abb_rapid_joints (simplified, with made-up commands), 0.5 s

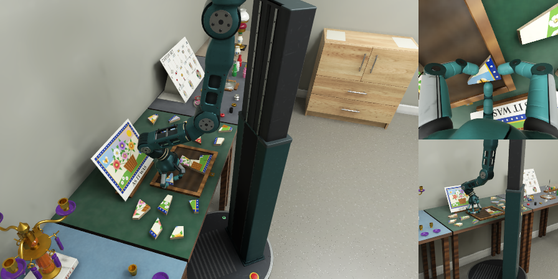R joints 24 0 68 -14 -106 -20, 249 -104 16, 0 0 -100, 100 -6 0, 38, tips 0 -28 136, 24 14 136, -23 13 136. Torso joints 835. Base. Camera 423 783 952, -29 -73 -62, -93 36 2
MoveAbsJ [24.4,-0.2,68.1,-13.8,-105.5,-20.1], v10, fine, tool0;
g_MoveTo 38.1;
Set_thumb [0.0,-27.6,136.2];
Set_index [23.8,13.8,136.2];
Set_middle [-23.4,13.5,136.2];
Set_torso [834.8];
Set_base [0.0,0.0,0.0];

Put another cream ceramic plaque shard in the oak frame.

MoveAbsJ [19.9,-1.5,74.1,-9.5,-110.9,-16.1], v60, fine, tool0;
g_MoveTo 49.4;
Set_thumb [0.0,-33.3,138.2];
Set_index [29.2,16.6,138.2];
Set_middle [-28.4,16.7,138.2];
